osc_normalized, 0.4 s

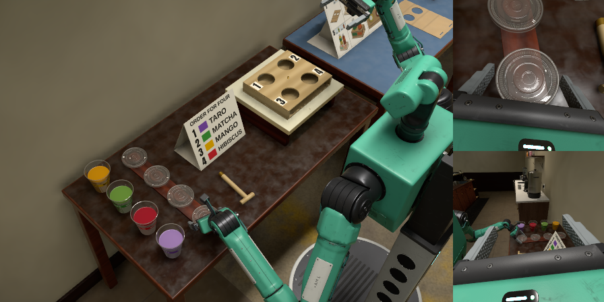R 464 -188 571, 12 99 -7, 98 -11 18, 110. L 475 417 32, 64 -19 -74, -29 -96 0, 110. Base. Camera -230 1053 1526, 44 -46 -77, -72 -69 0

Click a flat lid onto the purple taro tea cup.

[0.000, 0.000, 0.000, 0.000, 0.000, 0.000, -1.00, 0.001, 0.004, -0.003, 0.000, 0.000, 0.000, -0.60, 0.000, 0.000, 0.000]
